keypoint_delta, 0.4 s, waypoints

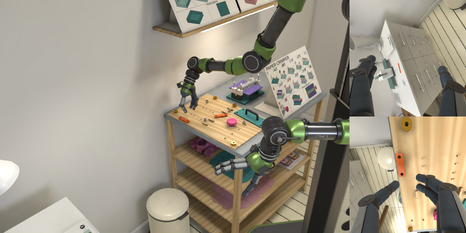R 26 909 1550, 2 100 0, 73 -1 69, 34, tips 0 -26 146, 12 25 147, -12 25 147. L 152 798 856, -76 65 -1, 65 76 1, 126, tips 0 75 145, 12 -74 147, -12 -74 147. Base. Camera 996, -3 52 85, 100 6 0

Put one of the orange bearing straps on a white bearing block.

R486519491500500503493501497i500500500m500500500 L500500500i500500500m500500500 B500500500
